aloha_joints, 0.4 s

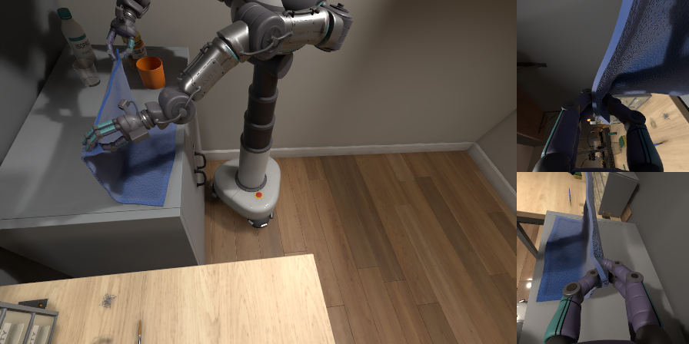R joints 132 64 44 123 54 30 -58, 407 -185 1098, 75 34 -56, 59 -73 35, 0, tips 0 -2 97, 8 4 98, -8 4 98. L joints 107 -15 1 49 -15 22 17, 603 20 1098, 92 -33 -19, -18 6 -98, 0, tips 0 4 97, 8 -5 98, -8 -3 98. Torso joints 400. Camera 676 415 1480, -50 -28 -82, -61 79 10
[1.875, -0.263, 0.016, 0.857, -0.266, 0.391, 0.294, 0.00, 0.000, 0.004, 0.097, 0.008, -0.005, 0.098, -0.008, -0.003, 0.098, 2.301, 1.126, 0.765, 2.154, 0.947, 0.531, -1.007, 0.00, 0.000, -0.002, 0.097, 0.008, 0.004, 0.098, -0.008, 0.004, 0.098, 0.400]

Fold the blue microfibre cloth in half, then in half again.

[1.787, -0.266, -0.001, 0.801, -0.226, 0.398, 0.249, 0.00, 0.000, -0.024, 0.075, 0.008, 0.020, 0.082, -0.008, 0.019, 0.082, 2.151, 1.137, 0.799, 2.164, 0.671, 0.534, -0.882, 0.00, 0.000, 0.026, 0.073, 0.008, -0.019, 0.083, -0.008, -0.019, 0.083, 0.399]
